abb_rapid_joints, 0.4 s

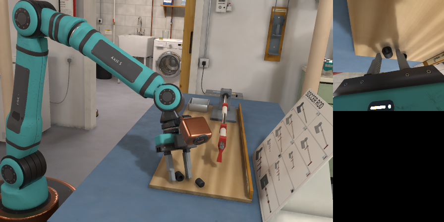R joints 10 6 110 -27 45 58, 739 -191 830, 30 -38 -88, 79 62 0, 40. Camera 880 -1003 1264, -22 93 -29, 97 25 6
MoveAbsJ [9.9,5.8,110.1,-27.3,45.0,58.2], vmax, fine, tool0;
g_MoveTo 40.3;

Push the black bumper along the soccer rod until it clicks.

MoveAbsJ [9.9,5.8,110.1,-27.2,45.0,58.2], vmax, fine, tool0;
g_MoveTo 0.3;
